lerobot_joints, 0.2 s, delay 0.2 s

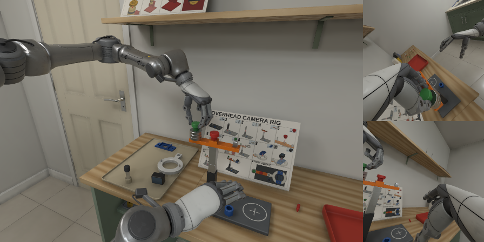R joints 32 17 -49 84 -28 -21 86, 709 78 224, 46 59 -66, 75 14 64, 104, tips 9 -10 133, 25 112 135, 6 113 135, -11 113 131. L joints 60 79 -62 113 77 -48 21, 656 336 334, -1 1 -100, -86 51 1, 26, tips 15 -27 134, 26 -69 135, 7 -70 136, -11 -45 63. Torso joints 860. Base. Camera 640 -343 624, -5 92 -38, 100 5 -1
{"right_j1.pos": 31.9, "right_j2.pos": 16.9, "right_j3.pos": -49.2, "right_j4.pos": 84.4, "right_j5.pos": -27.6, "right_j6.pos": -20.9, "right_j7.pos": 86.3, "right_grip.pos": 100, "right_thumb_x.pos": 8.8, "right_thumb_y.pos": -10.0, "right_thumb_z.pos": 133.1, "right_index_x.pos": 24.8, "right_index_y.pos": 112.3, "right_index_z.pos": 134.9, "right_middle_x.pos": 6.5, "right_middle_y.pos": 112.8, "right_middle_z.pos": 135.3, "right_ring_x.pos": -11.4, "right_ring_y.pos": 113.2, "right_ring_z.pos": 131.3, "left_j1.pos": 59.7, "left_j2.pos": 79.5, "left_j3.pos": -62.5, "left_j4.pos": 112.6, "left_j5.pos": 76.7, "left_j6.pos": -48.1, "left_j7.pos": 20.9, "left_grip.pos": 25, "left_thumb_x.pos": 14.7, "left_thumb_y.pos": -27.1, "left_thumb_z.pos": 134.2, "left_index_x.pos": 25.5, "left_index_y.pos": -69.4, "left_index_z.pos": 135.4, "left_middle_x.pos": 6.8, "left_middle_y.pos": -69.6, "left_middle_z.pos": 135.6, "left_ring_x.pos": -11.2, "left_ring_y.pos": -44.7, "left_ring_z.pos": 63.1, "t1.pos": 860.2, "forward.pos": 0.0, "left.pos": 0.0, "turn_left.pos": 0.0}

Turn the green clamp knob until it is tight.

{"right_j1.pos": 32.0, "right_j2.pos": 16.8, "right_j3.pos": -49.3, "right_j4.pos": 84.3, "right_j5.pos": -27.6, "right_j6.pos": -21.0, "right_j7.pos": 86.3, "right_grip.pos": 100, "right_thumb_x.pos": 8.8, "right_thumb_y.pos": -9.9, "right_thumb_z.pos": 133.1, "right_index_x.pos": 24.9, "right_index_y.pos": 112.2, "right_index_z.pos": 134.9, "right_middle_x.pos": 6.5, "right_middle_y.pos": 112.7, "right_middle_z.pos": 135.4, "right_ring_x.pos": -11.4, "right_ring_y.pos": 113.0, "right_ring_z.pos": 131.4, "left_j1.pos": 62.2, "left_j2.pos": 71.5, "left_j3.pos": -54.6, "left_j4.pos": 91.3, "left_j5.pos": 116.0, "left_j6.pos": -66.8, "left_j7.pos": -48.8, "left_grip.pos": 11, "left_thumb_x.pos": 14.7, "left_thumb_y.pos": -37.7, "left_thumb_z.pos": 131.2, "left_index_x.pos": 24.5, "left_index_y.pos": -63.9, "left_index_z.pos": 134.1, "left_middle_x.pos": 6.8, "left_middle_y.pos": -62.9, "left_middle_z.pos": 132.6, "left_ring_x.pos": -11.2, "left_ring_y.pos": -46.3, "left_ring_z.pos": 60.3, "t1.pos": 860.1, "forward.pos": 0.0, "left.pos": 0.1, "turn_left.pos": 0.0}
